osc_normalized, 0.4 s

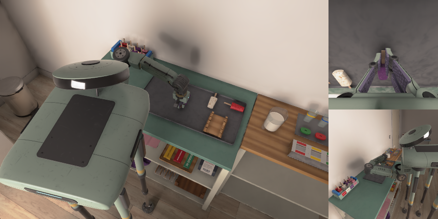R 513 -287 34, 22 -5 -97, 24 97 0, 9. Base. Camera -370 -362 1124, 60 12 -79, 22 -98 2

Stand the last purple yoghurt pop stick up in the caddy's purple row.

[0.128, 0.177, 0.267, 0.033, 0.076, -0.402, 0.89, 0.000, 0.000, 0.000]
